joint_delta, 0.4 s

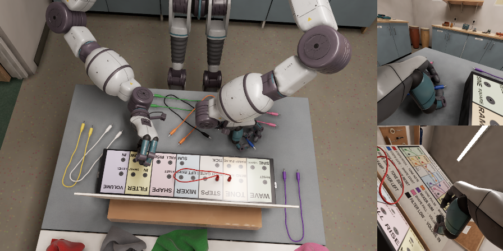R joints 32 42 -54 105 -73 -45 88, 726 -162 158, 92 -12 -37, 38 39 84, 12, tips 24 35 133, 26 81 135, 8 54 93. L joints 94 19 -136 96 74 -96 -129, 560 234 5, 45 42 -79, 66 -75 -2, 11, tips 24 -36 133, 26 -81 135, 8 -54 93. Torso joints 553. Base. Camera 1060 -17 1194, -43 0 -90, -6 100 3

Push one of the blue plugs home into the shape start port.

R502499500499501501499501t500500500i500500500m500500500 L477512520489474489492500t500500500i500500500m500500500 B500500500
